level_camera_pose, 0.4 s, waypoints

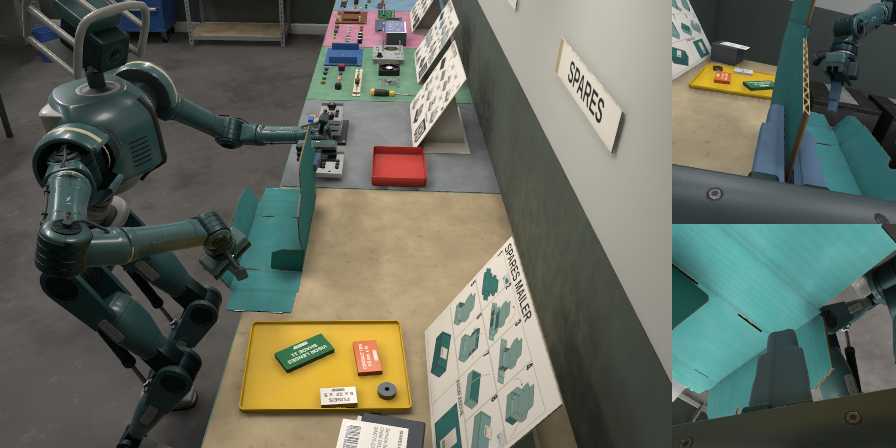R -241 883 1176, 8 86 50, -65 43 -63, 0. L -65 771 1490, -9 -2 -100, -100 3 9, 3. Base. Camera 944, 0 54 84, 100 0 0
R440721544508586550435543437000 L484693623491498400400503509003 B500500500

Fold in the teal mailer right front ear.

R423727539500586551425534444000 L484694622491500400400502509000
